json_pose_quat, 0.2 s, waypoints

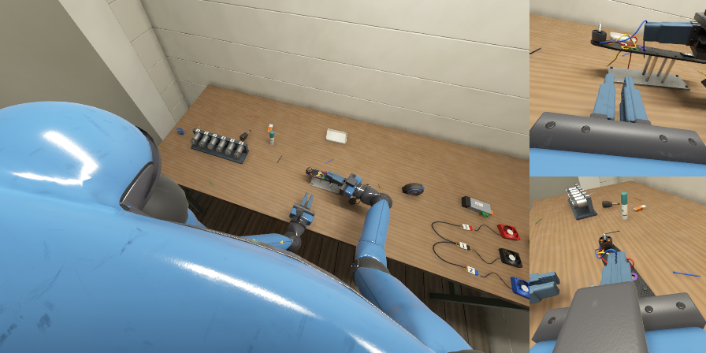R 587 -41 932, 25 95 -20, 97 -23 10, 1. L 469 4 880, 99 4 -10, 4 -100 0, 13. Base. Camera 88 31 1654, 43 23 -87, 47 -88 0
{"right": {"position": [0.587, -0.041, 0.932], "rotation": [0.360, -0.588, -0.505, -0.519], "gripper": 0.001}, "left": {"position": [0.469, 0.004, 0.880], "rotation": [0.012, -0.743, -0.014, -0.669], "gripper": 0.013}, "base": [0.000, 0.000, 0.000]}

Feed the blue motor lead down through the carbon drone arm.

{"right": {"position": [0.588, -0.043, 0.929], "rotation": [0.364, -0.595, -0.502, -0.511], "gripper": 0.000}, "left": {"position": [0.499, -0.029, 0.877], "rotation": [0.013, -0.739, -0.013, -0.674]}}
